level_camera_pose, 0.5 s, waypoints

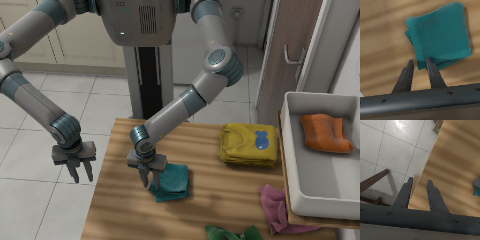R -343 1068 713, 1 100 0, 99 -1 14, 36. L -115 1151 739, 4 100 -1, 96 -4 -26, 33. Base. Camera 1184, -1 74 68, 100 1 0
R414767428501600500599499514036 L471788435504600499596496474033 B500500500

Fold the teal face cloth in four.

L473791434505600498596494474022
